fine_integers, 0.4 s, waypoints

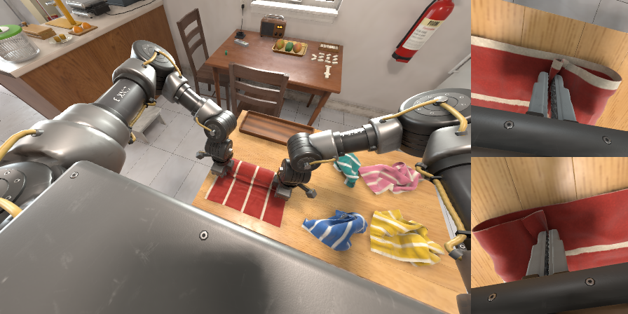R 397 -58 867, 6 1 -100, -100 0 -6, 2. L 397 190 866, 7 0 -100, 100 0 7, 7. Base. Camera 115 26 1495, 50 20 -84, 37 -93 0
39724,-5830,86666,-21907,21807,-648,191,39660,19041,86614,21841,21839,754,656,0,0,0

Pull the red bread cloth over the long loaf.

39774,-5884,86524,-21972,21866,-654,1288,39692,19119,86339,21873,21881,740,1412,-6,0,2
